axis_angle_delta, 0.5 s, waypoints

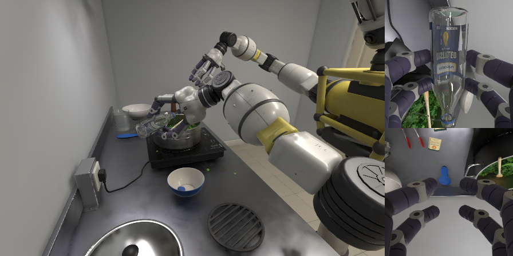R 779 -509 362, 62 20 -76, -31 95 0, 39, tips 30 -32 235, 29 32 234, -29 32 235, -29 -32 234. L 955 -22 249, 81 -30 -50, 44 -23 86, 56, tips 30 40 234, 29 -42 234, -29 -42 234, -29 40 234. Camera 803 741 526, 0 -93 -37, -100 0 -1

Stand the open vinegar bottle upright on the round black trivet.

right position: 0.0 0.0 0.0; gripper: 3.9; thumb: 0.0 0.0 -0.1; index: 0.0 0.0 0.0; middle: 0.0 0.0 0.0; ring: 0.0 0.0 0.0
left position: -0.5 -0.1 1.5; rotation: -0.87 0.48 -0.03 18.7; gripper: 4.2; thumb: 0.0 -2.7 -0.9; index: 0.0 4.0 -1.3; middle: 0.0 3.9 -1.3; ring: 0.0 -3.9 -1.4
